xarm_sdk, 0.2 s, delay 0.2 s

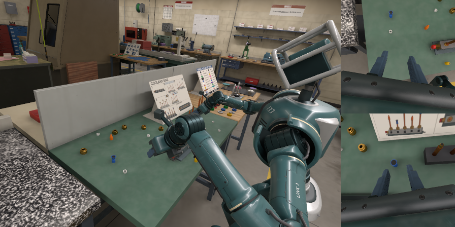R 541 -174 103, 67 9 -74, 14 -99 0, 38. L 400 409 208, 58 -21 -79, -34 -94 0, 45. Base. Camera 116 829 586, 46 -78 -42, -83 -54 10
right.set_servo_cartesian([541.4, -174.5, 103.0, 179.8, -42.3, 8.3])
right.set_gripper_position(296)
left.set_servo_cartesian([399.6, 408.9, 207.6, -179.7, -38.3, -20.3])
left.set_gripper_position(350)
base.move(0.0, 0.0, 0.0)

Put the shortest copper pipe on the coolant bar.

right.set_servo_cartesian([572.3, -257.2, 93.4, 179.6, -40.8, -6.3])
left.set_servo_cartesian([399.6, 408.9, 207.5, -179.7, -38.3, -20.3])
base.move(-0.1, 0.2, 0.0)
